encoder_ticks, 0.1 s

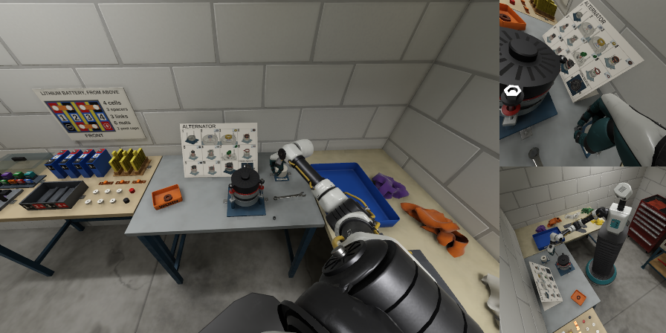R joints 17 47 77 51 -61 -11, 496 -546 124, 0 0 -100, 100 1 0, 2, tips 15 34 124, 17 57 125, 7 45 63, -10 42 56, -22 42 51. Torso joints 443. Base. Head -37 41. Camera 59 -57 733, 60 -45 -66, -60 -80 0
2239,2585,2925,2633,1353,1920,2,15,34,124,17,57,125,7,45,63,-10,42,56,-22,42,51,443,0,0,2048,1626,2519

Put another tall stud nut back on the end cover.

2305,2566,2923,2670,1276,1814,0,17,44,121,18,46,121,7,44,63,-10,43,56,-22,42,51,443,0,0,2048,1626,2518
